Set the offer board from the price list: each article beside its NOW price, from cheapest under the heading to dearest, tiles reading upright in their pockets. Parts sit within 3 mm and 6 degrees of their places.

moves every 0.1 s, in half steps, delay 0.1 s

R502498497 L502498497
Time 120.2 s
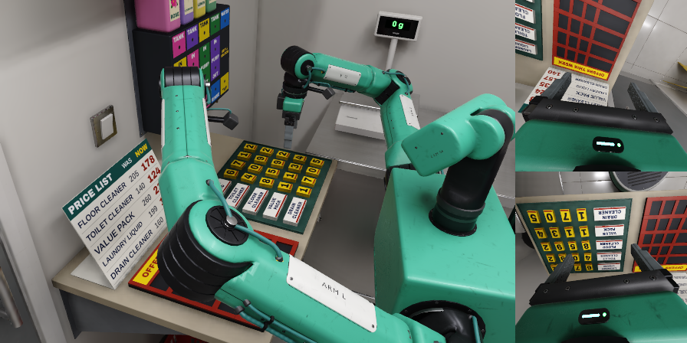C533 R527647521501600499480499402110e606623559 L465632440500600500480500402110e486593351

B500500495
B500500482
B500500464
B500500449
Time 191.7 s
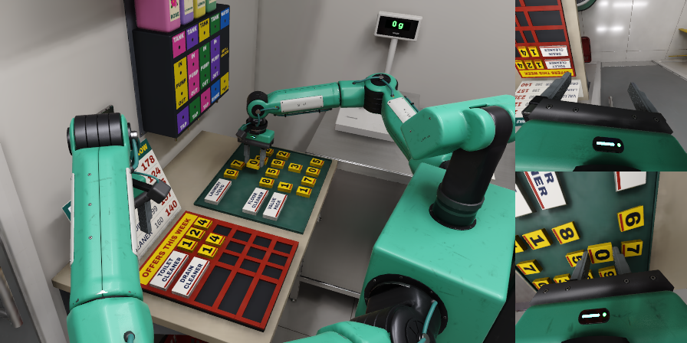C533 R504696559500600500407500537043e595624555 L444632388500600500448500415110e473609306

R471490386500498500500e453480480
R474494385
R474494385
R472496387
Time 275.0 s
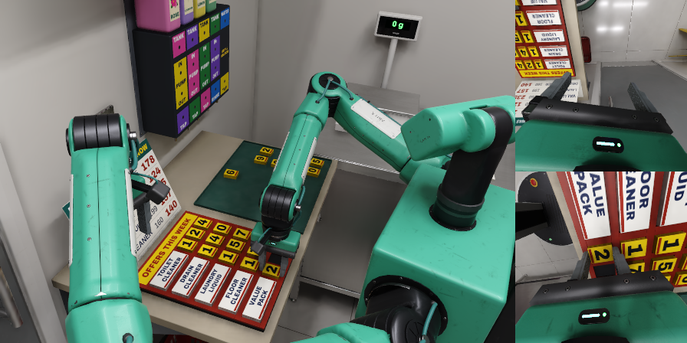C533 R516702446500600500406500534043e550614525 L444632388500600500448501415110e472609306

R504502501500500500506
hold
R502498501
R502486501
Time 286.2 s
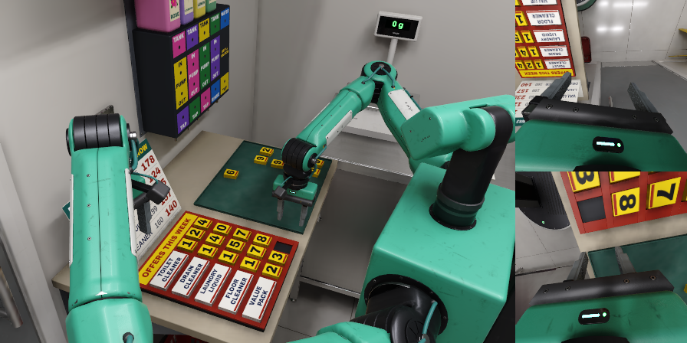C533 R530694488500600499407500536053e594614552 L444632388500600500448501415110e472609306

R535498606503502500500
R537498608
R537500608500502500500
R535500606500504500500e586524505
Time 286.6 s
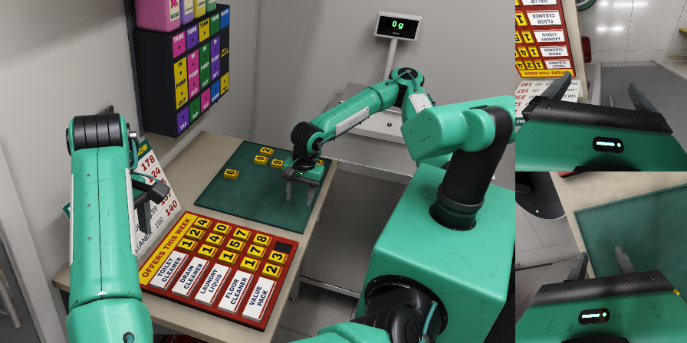C533 R538694511500600500407500537053e617620557 L444632388500600500448501415110e472609306

R535500606
R534500605503502500500
R534502605503502500500
R534502605
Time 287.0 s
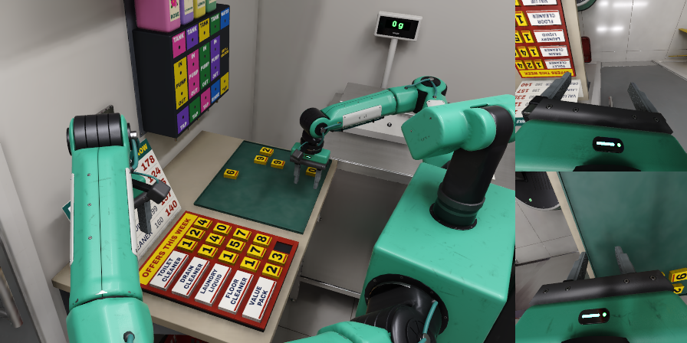C533 R546694533500600499408500539053e635627557 L444632388500600500448500415110e472609306

R535502606
R536502605502502501500e539514492
R535504604503504500500
R533506600
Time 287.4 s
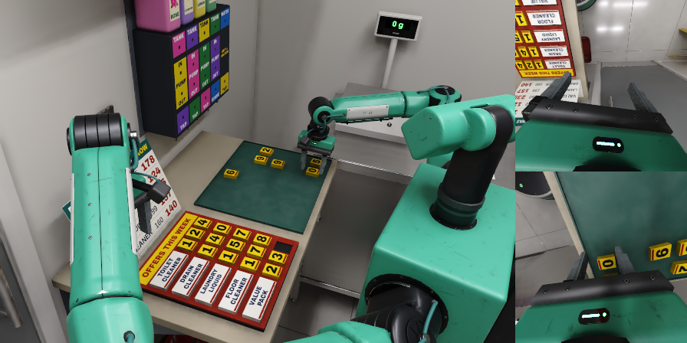C533 R554696555500600500408500540053e646632555 L444632388500600500448500415110e472609306

R532508594501502498500
R526508579500502500500
R520506557
R512504531
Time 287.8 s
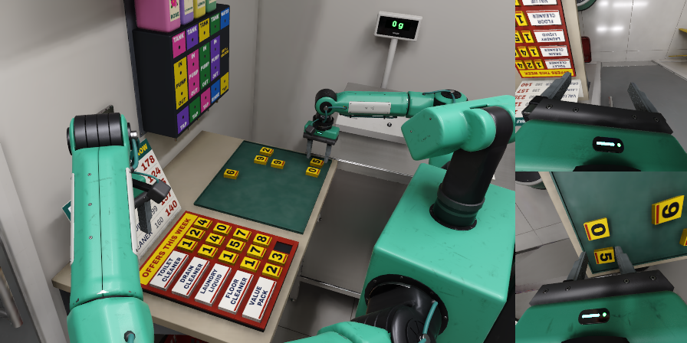C533 R560697575500600500409500541053e650634554 L444632388500600500448500415110e472609306

R506500512
hold
hold
R500498497
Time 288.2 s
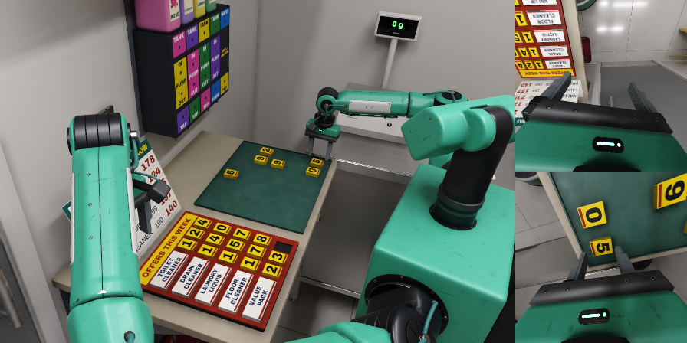C533 R562698579500600500409500541053e651635554 L444632388500600500448500415110e472609306

hold
hold
R499498494
hold
hold
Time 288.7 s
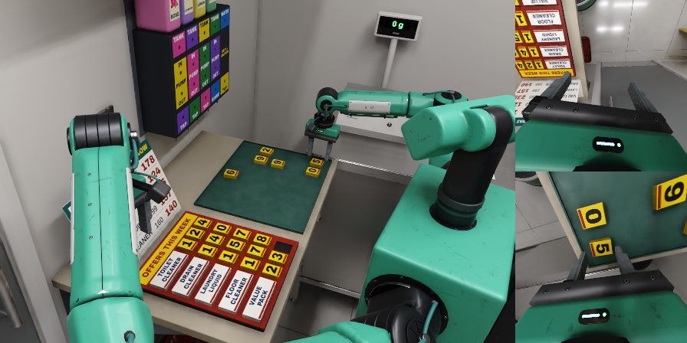C533 R562698579500600500409500542053e651635554 L444632388500600500448500415110e472609306

hold
R501514498
R500530500
R501532498
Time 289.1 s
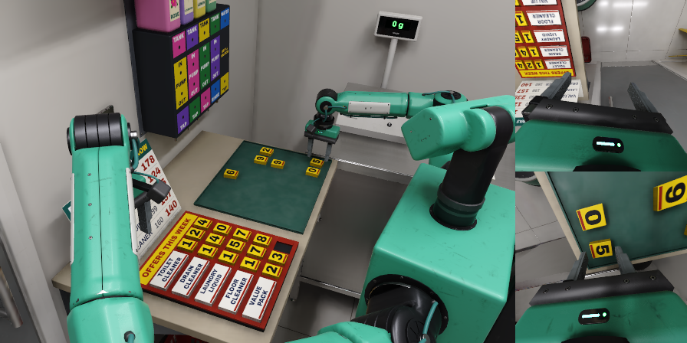C533 R561700579500600500409500542053e651635554 L444632388500600500448500415110e472609306

R501520498
R501508498
hold
R501498498
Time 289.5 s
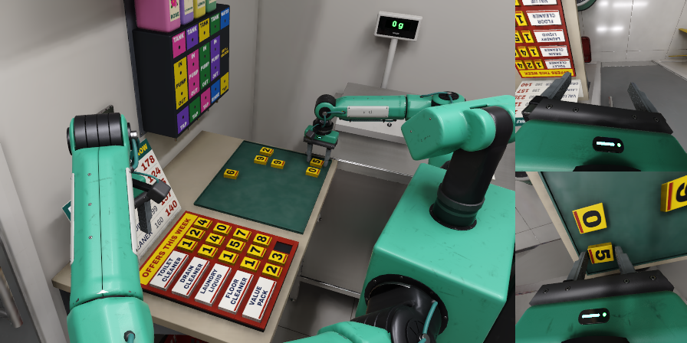C533 R561705579500600500409500542053e650636555 L444632388500600500448500415110e472609306

R501498498500500500460
R501498498500500500460
R501498498500500500460
R501498498500500500490
R501494498502500501490
R501472498502500501490
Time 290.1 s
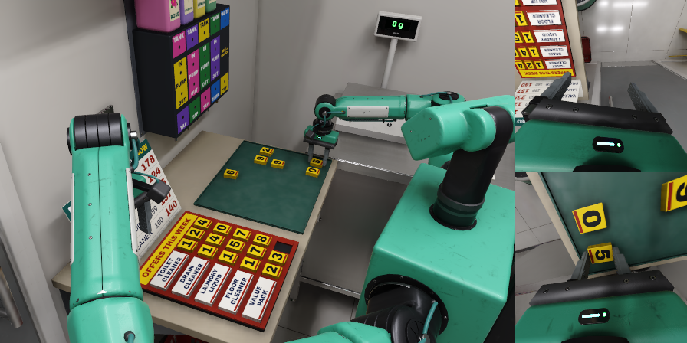C533 R561705579500600500409500542043e650636555 L444632388500600500448500415110e472609306

R499452492e498484499
R490454463
R480468430
R474480408498498499500
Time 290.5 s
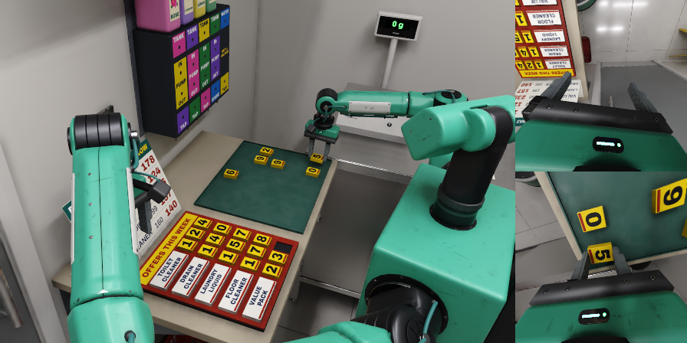C533 R560698576499600500409499542043e651634554 L444632388500600500448500415110e472609306

R470486397
R466490392500498500500
R467492390500498500500e454476508
R467494390e451472508
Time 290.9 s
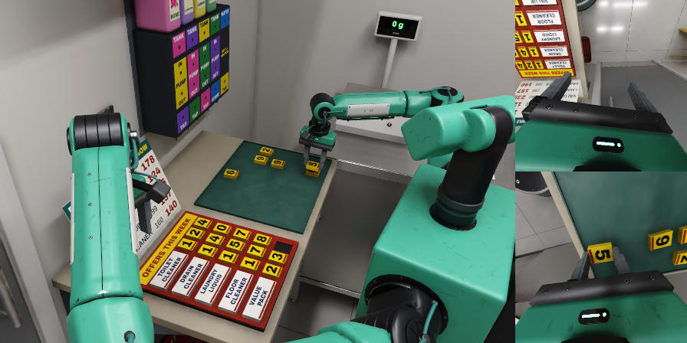C533 R554695556500600501409500541043e646632555 L444632388500600500448500415110e472609306

R469494392499498502500e441470506
R469496392
R468496393497496500500
R468498393
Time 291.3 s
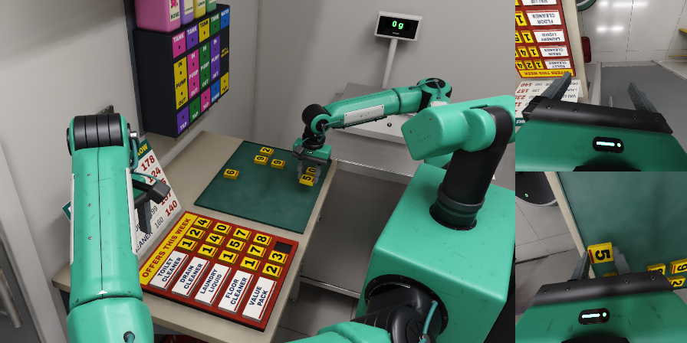C533 R546694534500600501408500539043e635626557 L444632388500600500448500415110e472609306

R467500390e410468497
R469502392500498500500
R466502392
R468502393499498502500
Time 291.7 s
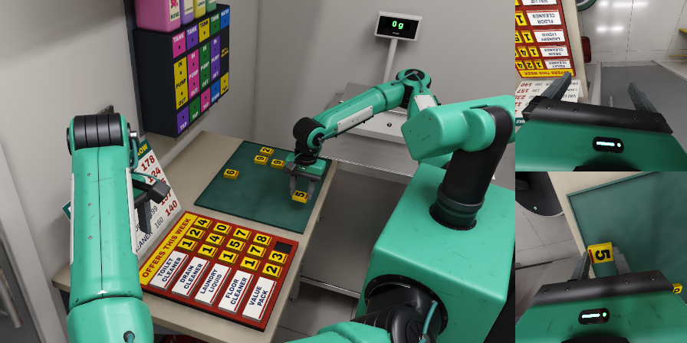C533 R538694512500600500407500538043e617620557 L444632388500600500448500415110e472609306

R468504393499498502500e392474474
R469506394e388476466
R469506394500498500500e387482460
R470508400e394490458
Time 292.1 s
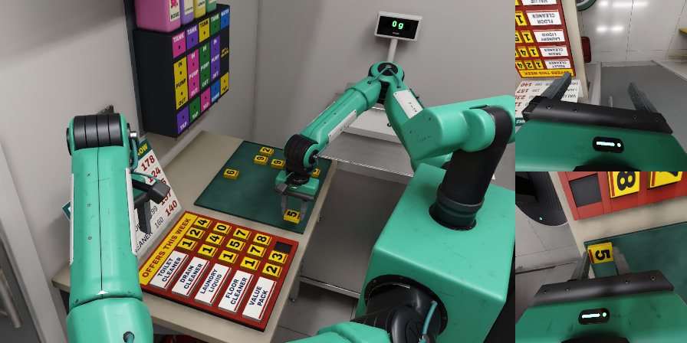C533 R531695490500600501407500537043e594614552 L444632388500600500448500415110e472609306

R473510410497498500500e407496458
R482510431e429500462
R489510454499498502500
R496504479
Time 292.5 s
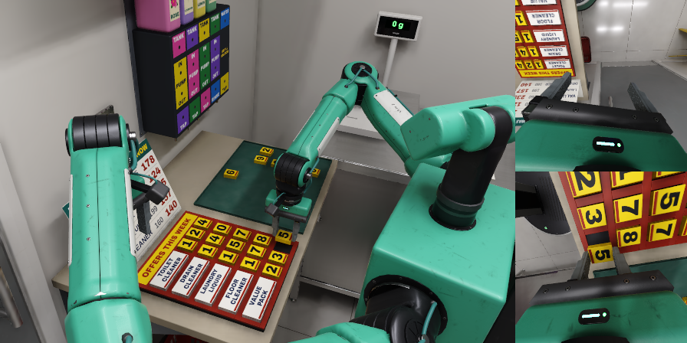C533 R524697471500600500406500535043e574613543 L444632388500600500448501415110e472609306

hold
R503498500
hold
R503500500
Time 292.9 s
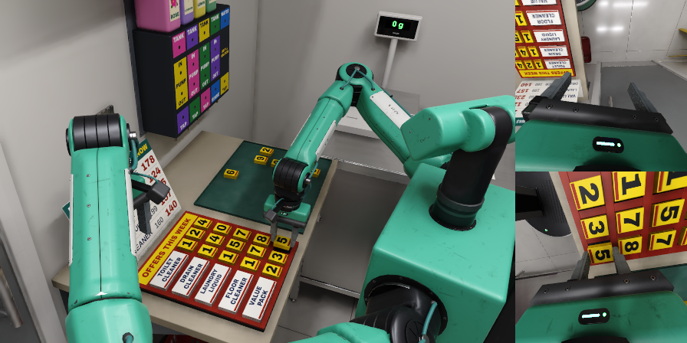C533 R523698468500600500406500535043e571613541 L444632388500600500448500415110e472609306

R503510502500498500500
R505520504
R505522504
R504518501
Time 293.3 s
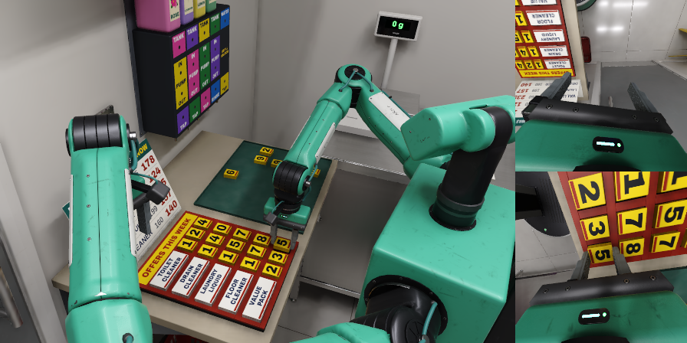C533 R524701468500600500406500534043e570614542 L444632388500600500448501415110e472609306

hold
R503502500
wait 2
R503502500500500500510
R503502500500500500506
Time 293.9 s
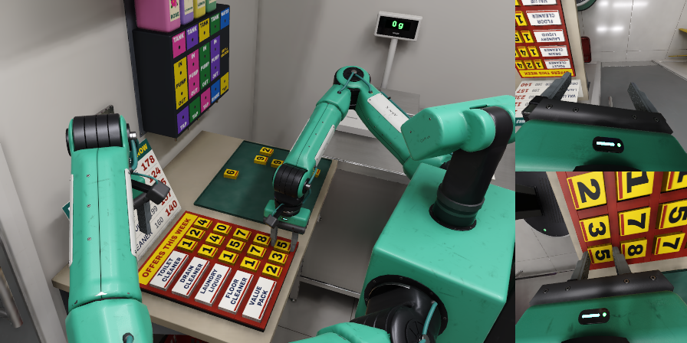C533 R524702468500600500406500534043e570615542 L444632388500600500448501415110e472609306

hold
hold
R503486502
R503464502
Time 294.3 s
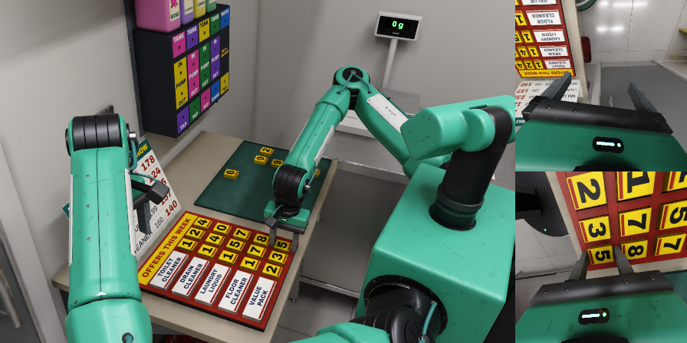C533 R524703468500600500406500534049e570616542 L444632388500600500448501415110e472609306

R502444494500500500531
R504434481e502462487
R504432465e492456477
R504430448
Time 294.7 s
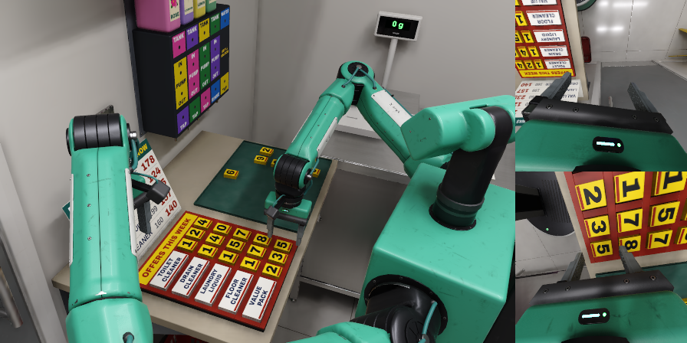C533 R524693467500600500406500534079e571610541 L444632388500600500448500415110e472609306

R504436435
R504442428
R504452425
R506460425
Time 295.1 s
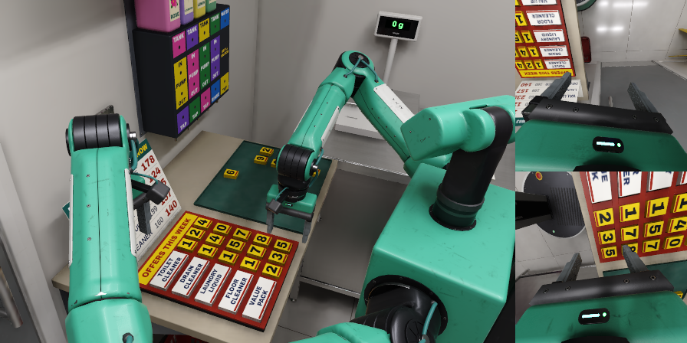C533 R524680454500600500406500534080e566601533 L444632388500600500448501415110e472609306

R505472436
R504482451e475480464
R504492471
hold
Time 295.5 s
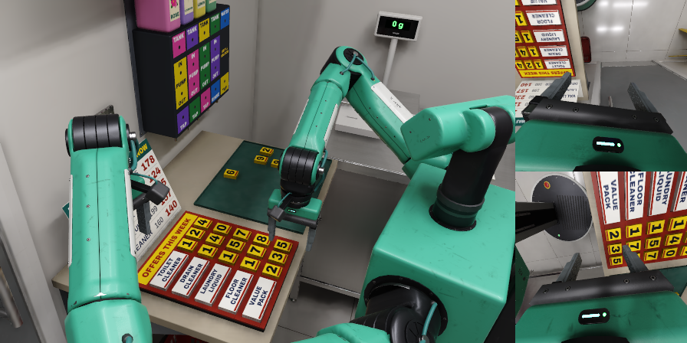C533 R524673440500600500406500534080e559596523 L444632388500600500448501415110e472609306

hold
hold
hold
hold
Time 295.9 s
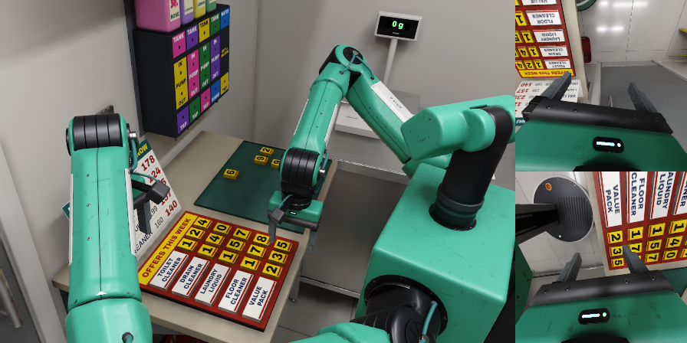C533 R524673439500600500406500534080e558595522 L444632388500600500448500415110e472609306

R503498502
hold
hold
R504500501
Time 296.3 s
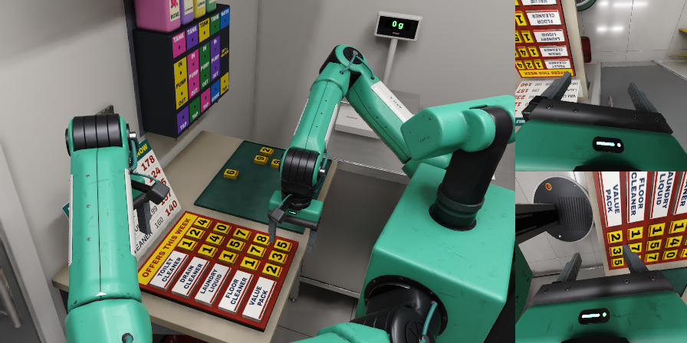C533 R524673439500600500406500534080e558595522 L444632388500600500448501415110e472609306

hold
hold
hold
hold
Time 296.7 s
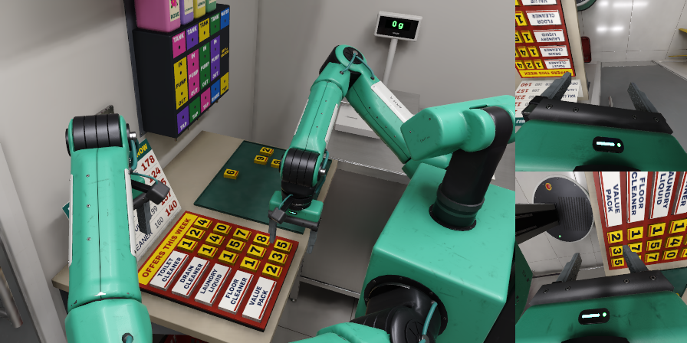C533 R524673439500600500406500534080e558595522 L444632388500600500448501415110e472609306

hold
hold
hold
hold
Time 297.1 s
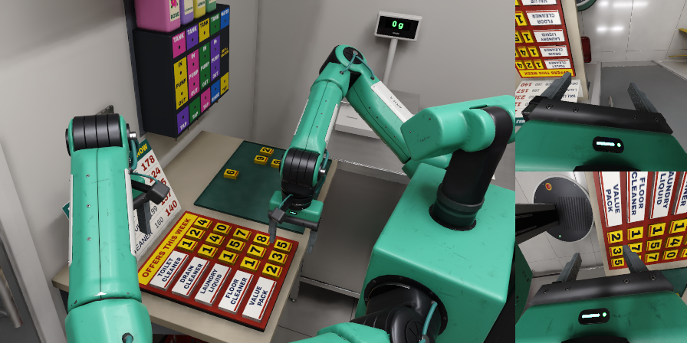C533 R524673439500600500406500534080e558595522 L444632388500600500448501415110e472609306

done
